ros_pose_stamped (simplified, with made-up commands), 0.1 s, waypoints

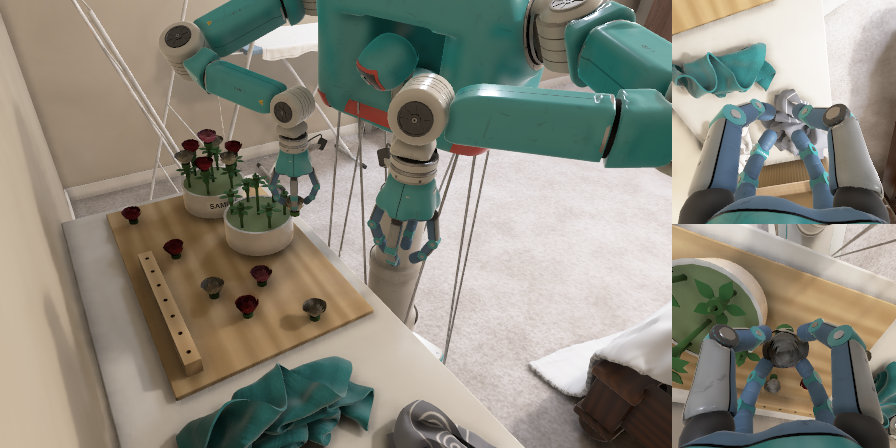R 254 -128 171, 1 0 -100, 69 72 1, 36, tips 0 -24 122, 26 0 122, 0 26 122, -24 0 122. L 390 238 310, -1 0 -100, -97 -25 1, 26, tips 0 20 123, 20 0 123, 0 -20 123, -20 0 123. Base. Camera 849 507 723, -62 -53 -58, -67 74 4
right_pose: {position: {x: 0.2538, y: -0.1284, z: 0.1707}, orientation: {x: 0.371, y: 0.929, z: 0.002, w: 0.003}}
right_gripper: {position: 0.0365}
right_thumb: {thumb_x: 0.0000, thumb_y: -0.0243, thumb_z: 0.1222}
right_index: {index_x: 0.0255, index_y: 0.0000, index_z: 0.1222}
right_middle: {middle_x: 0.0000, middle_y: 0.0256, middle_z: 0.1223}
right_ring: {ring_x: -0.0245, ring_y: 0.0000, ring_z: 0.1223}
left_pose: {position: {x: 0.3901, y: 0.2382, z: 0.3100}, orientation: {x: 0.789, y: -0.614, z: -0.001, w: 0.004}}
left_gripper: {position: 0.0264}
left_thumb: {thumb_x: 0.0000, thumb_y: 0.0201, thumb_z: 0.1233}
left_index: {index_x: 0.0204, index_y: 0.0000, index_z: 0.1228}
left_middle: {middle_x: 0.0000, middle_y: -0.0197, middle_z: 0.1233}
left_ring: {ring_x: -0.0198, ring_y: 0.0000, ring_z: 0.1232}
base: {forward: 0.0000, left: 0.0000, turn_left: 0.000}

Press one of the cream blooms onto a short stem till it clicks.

right_pose: {position: {x: 0.2763, y: -0.1657, z: 0.2213}, orientation: {x: 0.401, y: 0.916, z: 0.000, w: 0.001}}
right_gripper: {position: 0.0221}
right_thumb: {thumb_x: 0.0000, thumb_y: -0.0019, thumb_z: 0.1106}
right_index: {index_x: -0.0060, index_y: 0.0000, index_z: 0.1037}
right_middle: {middle_x: 0.0000, middle_y: -0.0064, middle_z: 0.1038}
right_ring: {ring_x: 0.0071, ring_y: 0.0000, ring_z: 0.1031}
left_pose: {position: {x: 0.3906, y: 0.2389, z: 0.3101}, orientation: {x: 0.786, y: -0.618, z: 0.001, w: 0.000}}
left_gripper: {position: 0.0266}
left_thumb: {thumb_x: 0.0000, thumb_y: 0.0197, thumb_z: 0.1234}
left_middle: {middle_x: 0.0000, middle_y: -0.0200, middle_z: 0.1234}
left_ring: {ring_x: -0.0195, ring_y: 0.0000, ring_z: 0.1228}
base: {forward: -0.0008, left: 0.0000, turn_left: -0.001}
